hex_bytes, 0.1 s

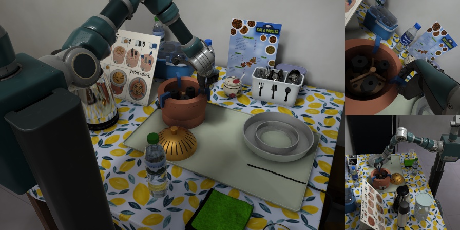R 101 681 1065, 1 100 4, 33 -4 94, 24, tips 15 28 124, 24 66 126, 6 66 126, -10 40 63, -22 40 56. Base. Camera 845, -3 60 80, 100 4 0

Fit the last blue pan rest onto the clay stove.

7EE7FD7C87F680580FB06800800800800800800800800800800800800800800800800800800
